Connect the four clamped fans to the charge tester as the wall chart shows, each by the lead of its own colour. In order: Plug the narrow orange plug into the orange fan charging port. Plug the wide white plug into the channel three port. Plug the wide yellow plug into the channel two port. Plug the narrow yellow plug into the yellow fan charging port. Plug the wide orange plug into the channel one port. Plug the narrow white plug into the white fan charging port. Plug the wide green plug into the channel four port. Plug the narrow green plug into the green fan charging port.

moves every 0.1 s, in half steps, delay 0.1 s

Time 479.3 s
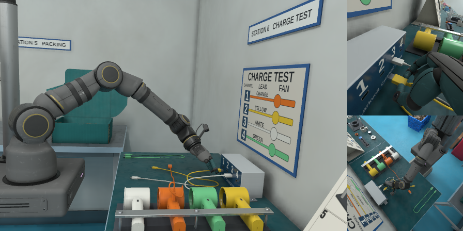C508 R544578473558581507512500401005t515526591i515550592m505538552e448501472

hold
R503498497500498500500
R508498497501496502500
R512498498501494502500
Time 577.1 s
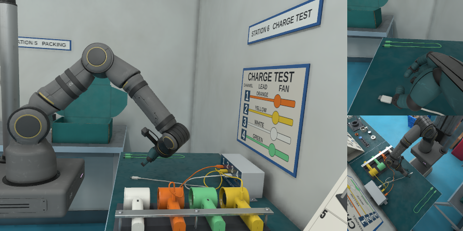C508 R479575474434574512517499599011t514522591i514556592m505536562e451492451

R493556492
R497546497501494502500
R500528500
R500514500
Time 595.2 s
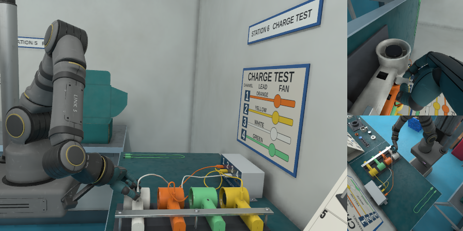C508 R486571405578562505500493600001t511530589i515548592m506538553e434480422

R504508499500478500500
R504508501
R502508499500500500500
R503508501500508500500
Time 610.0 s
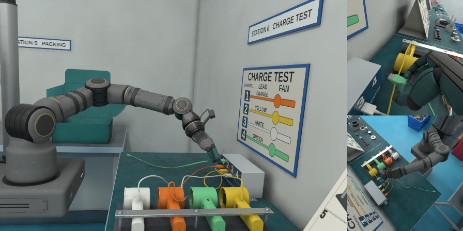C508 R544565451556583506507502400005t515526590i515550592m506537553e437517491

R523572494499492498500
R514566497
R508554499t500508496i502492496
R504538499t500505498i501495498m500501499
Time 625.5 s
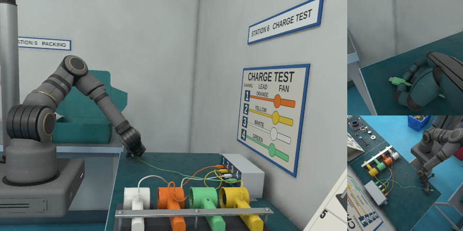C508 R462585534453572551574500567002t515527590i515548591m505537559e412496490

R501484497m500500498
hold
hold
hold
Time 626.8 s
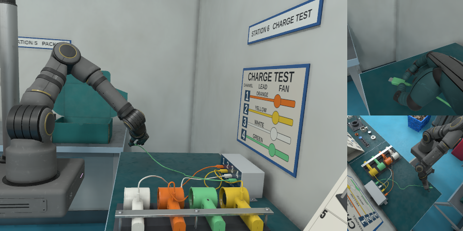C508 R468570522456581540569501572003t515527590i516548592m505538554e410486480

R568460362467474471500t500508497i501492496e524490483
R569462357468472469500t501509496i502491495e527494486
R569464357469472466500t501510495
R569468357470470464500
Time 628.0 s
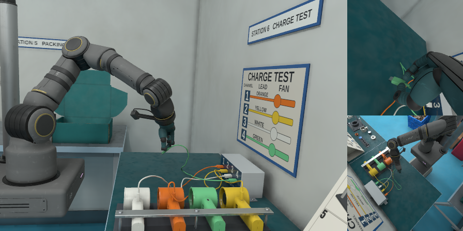C508 R503557454514599493529503596002t515528590i518547592m505538553e430483467

R569500357497464437500t500504498i498496497
R569504357500464434500t501505498e590532418
R569508357506464432500t501506497i501494497
R568514362509464433500t501507497
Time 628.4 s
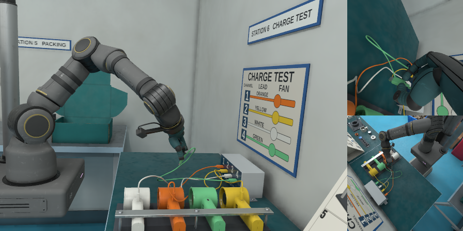C508 R516557432547588499508497600003t515527590i516548591m505538553e444487454

R560524375511470439500t501509496i501493496
R547534397510476450500i502492496
R530542428508486468500t501510495i502491495
R515546457
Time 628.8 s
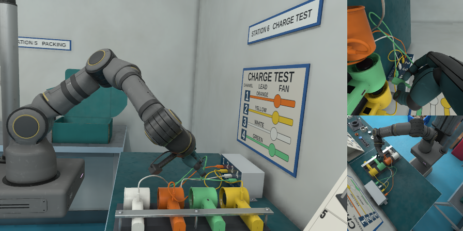C508 R527560414571569514489491599003t515528590i516548592m505538553e457499438

R505540479502498493500t501511495i501490495
R502528493t501508497i500493497
Rt500505498i499495498
R500506500i499495497
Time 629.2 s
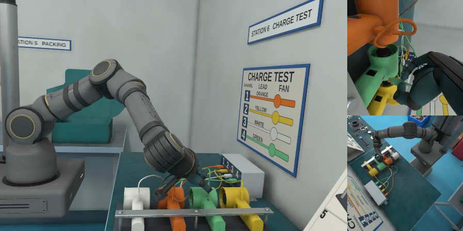C508 R528566410574565516487490599002t515528591i517548592m505538553e459502435

hold
hold
hold
R501502502497498499500
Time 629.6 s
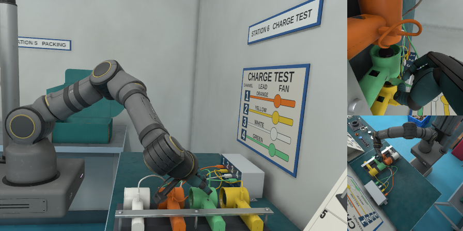C508 R528566410574565516487490599003t515527591i516547592m505538553e459502435

R501504504495498498500
R501506504494496496500
R499506504
R499506503497498497500
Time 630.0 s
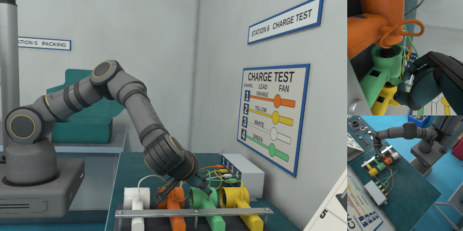C508 R528567410575564516485493599003t515527591i516547592m505538553e460503435

R501506502
R501508502
R500508500
R500508500
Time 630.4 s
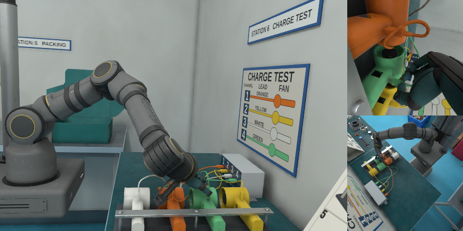C508 R528568411576564515485494599003t515527591i516547592m505538553e460503436

R500508500t501506497
Rt502507497i501494497
Rt503508496i501493496
Rt503509496i501492495
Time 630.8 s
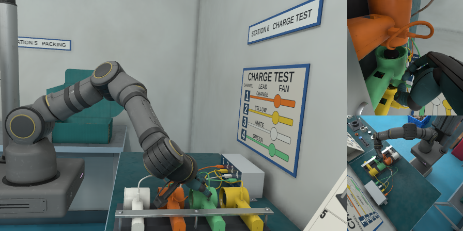C508 R528569411576564515485494599003t514527591i516547592m505538553e460503435

Rt502510495i501491494
Rt501511494i501490494
hold
R500498500t501509496i501493496
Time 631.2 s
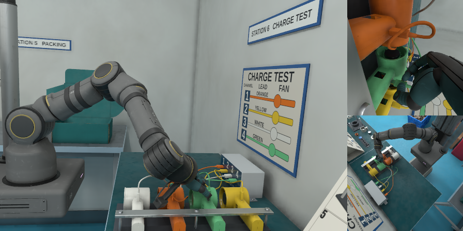C508 R528569411575564515485494599003t515527591i515547592m505538553e460503435

Rt501508497i501494497
R500496500
R500494500
R499496503
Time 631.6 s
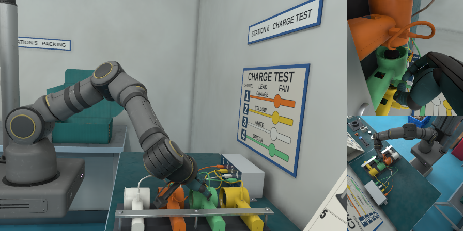C508 R528569411575564515485494599003t515528591i515548592m505538553e460503436

hold
R499502503
R500504500
R500506500
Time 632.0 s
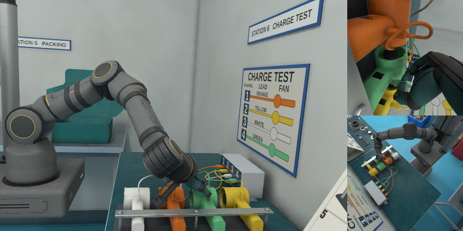C508 R528569411575564515485494599003t515528591i515548592m505538553e460503436

R500506500
R500506500
Rt501508496i501492496
Rt502509495i502491494
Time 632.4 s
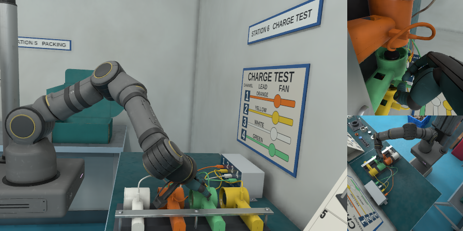C508 R528569411576564515485494599002t515528591i515548592m505538553e460503436

Rt502511495i502490494
Rt502512494i502489493
Rt502513493i503488492
Rt502515492i502486491
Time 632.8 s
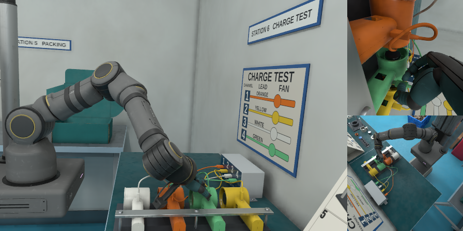C508 R528570411576564515485494599002t515528591i516548592m505538553e460503436

hold
Rt502510495i502490494
Rt502507497i501493496m500500499
R500498500
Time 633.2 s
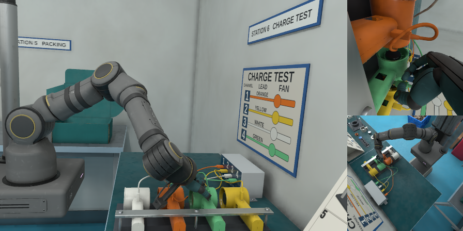C508 R528570411576564516485494599001t515528591i520547592m505538553e460503436

R499496498t500507496i496493496
R497494499i499492496
hold
R497498499
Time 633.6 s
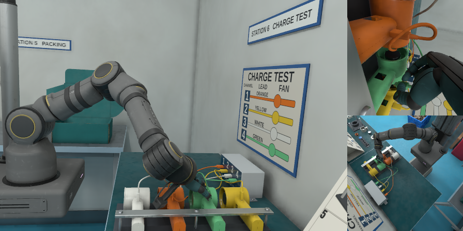C508 R528569411575564515485494599002t515528591i515547593m505538552e460503436

hold
hold
hold
R499498498498500511500t501509496i502491494m500500501
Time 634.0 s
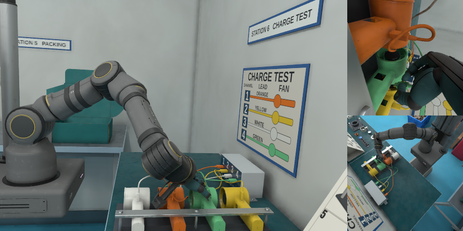C508 R527569411575564515485494599002t514528591i515547593m505538552e460503436

R497498499498500524500t501510495i502490493
R497496499497500533500t501511495
R497496499497500533500e507512508
R497498499496500525500
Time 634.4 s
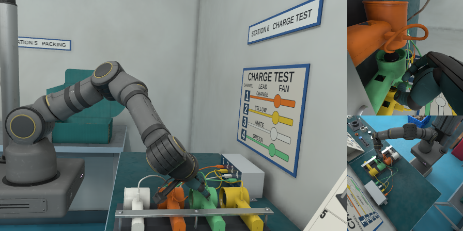C508 R527569411567573515485494599002t514528591i515547593m505538553e460504436

R499498498
hold
hold
R500500500
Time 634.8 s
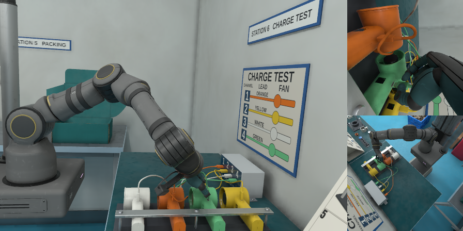C508 R526569410561578513486494599002t514527591i515547592m505538553e461505437

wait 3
R501500502
hold
hold
R500502500
hold
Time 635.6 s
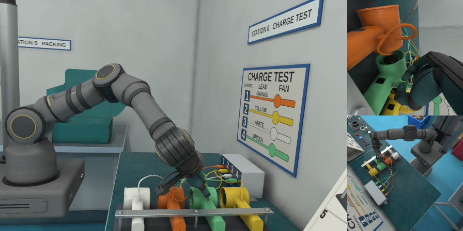C508 R526569411561578513486494599002t514527591i515547592m505538553e461505437

R497504499
R499504498
Rt503511494i502490494
R500504500
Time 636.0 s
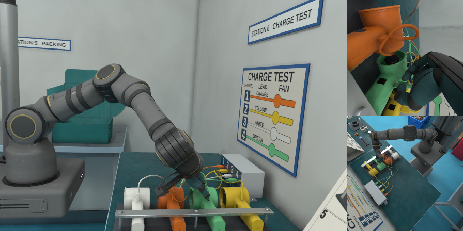C508 R526570410561578513486494599002t514527591i515547592m505538553e461505437

hold
R503504501
R504504501t501512494i502489494
R504504501t501514493i503487492
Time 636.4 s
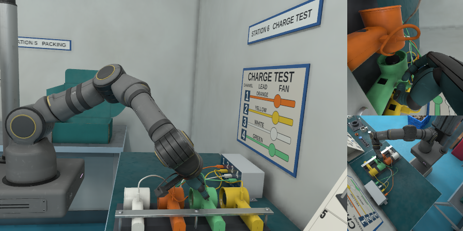C508 R526570411561578513486494599003t515527591i516547592m505538553e461505437

Rt501516491i503486490
Rt502518490i504484489
Rt502520488i504482487
Rt503521487i505481486
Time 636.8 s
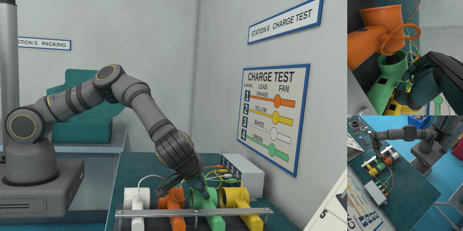C508 R526570411561578513486494599003t515527591i515547592m505538553e461505437

hold
hold
R504506501500510500500t503523485i505480484
R505506502500518500500
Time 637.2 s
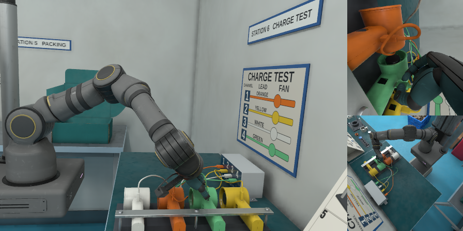C508 R526570410561578513487494599003t515527591i515547592m505538553e461505437

R508508504501518502500
R508508504501512502500t504524484
R507508502501500502500
R505508502500492500500
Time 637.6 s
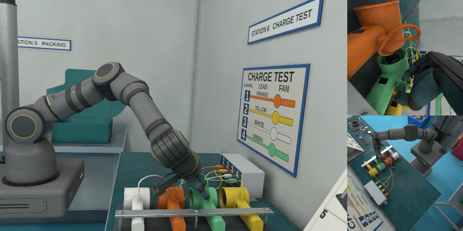C508 R527571410561578508495494600002t514526593i516545590m505538553e460504439

R501508502500486500500t504526482i504482488
R498506501500486500500t504525482i503487494
Rt504521486i501492501
R497500499502500499500t504520486
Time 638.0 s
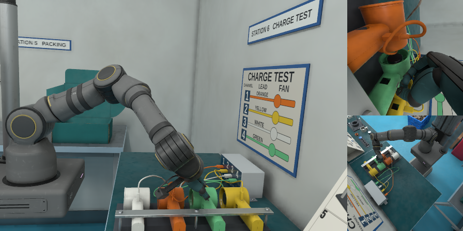C508 R527572411561579512488494599000t515535590i519532579m505538553e461505437

R500500500t501506498i498507510
Rt502500500i497512511m500499503
Rm500499506
Rm500499507
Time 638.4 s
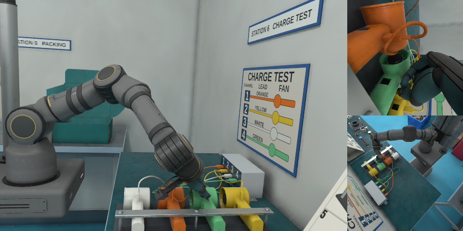C508 R527572411561578512489493599000t511536592i518532583m505537554e461505437

hold
Rm500500504
hold
hold
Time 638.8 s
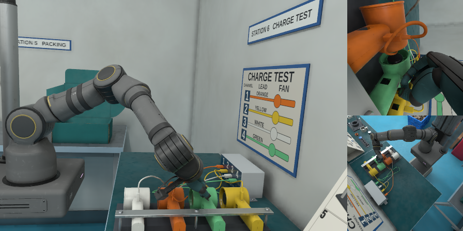C508 R527572411561578512489493599000t511536592i518533583m505536561e461505437

hold
hold
hold
hold
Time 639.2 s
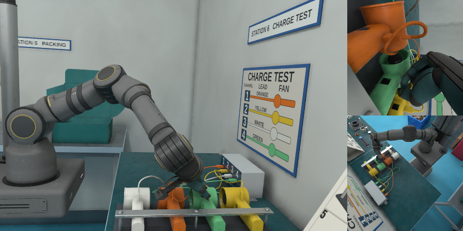C508 R527572411561578512489493599000t511536592i518533583m505536562e461505437

hold
hold
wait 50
R497492499i498509507
R496484499t504499499i498511508
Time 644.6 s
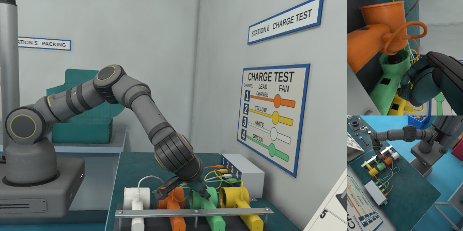C508 R527572411561578512489493599000t511536592i518533583m505536562e461505437

R490464501t504494499i497517509
R487448505500498500500t503489499i496520509
R487432511499492498500t503490499i497519508
R489430518497484497500t502494498
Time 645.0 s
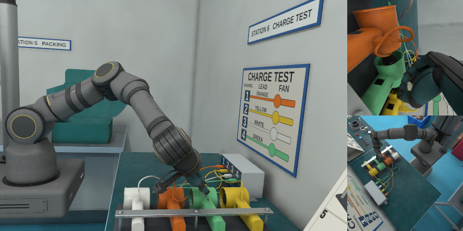C508 R526568411561578512489493599000t513530592i517543588m505537562e460502438

R502440525490466491500i499504500
R512458530483450489500
R523476530476436485500
R528488533468428486500e515524488
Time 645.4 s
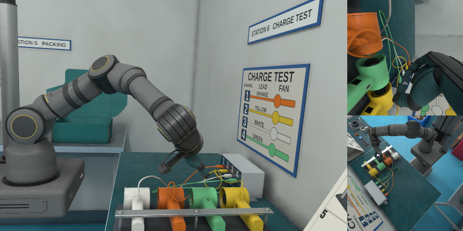C508 R525558415562577518473499596008t515525590i515554591m505537562e457499439

R527492535461426486500e513522495
R525494536456426488500
R521494537450430490500
R518496538444432492500
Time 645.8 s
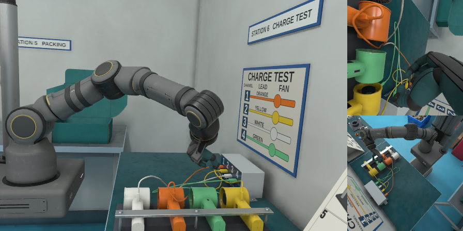C508 R529556420558576528438520576008t515524590i515554591m505537562e460503438

R514498540441434495500
R509500537438438498500
R502502537437440501500
R497502539436440503500
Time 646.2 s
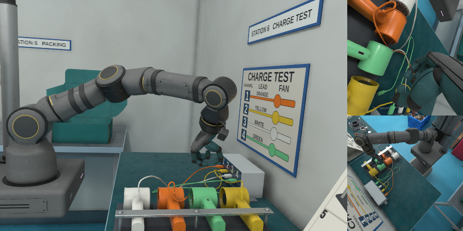C508 R531556426551583523417541538008t515524590i515554591m505537562e461505445

R492504539436440505500
R488504538437438507500
R482506538437436509500e470518602
R477506538439436508500e461520607
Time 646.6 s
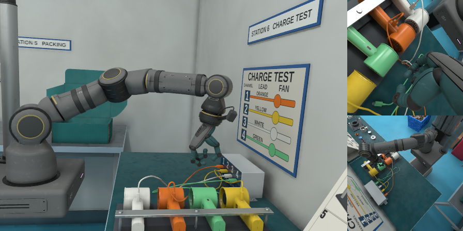C508 R530557432544589508411545493008t515524590i515554591m505537562e459507458

R473508537442434510500
R468508535446432510500
R465510533451428513500e429528605
R461512533456426513500e420544606
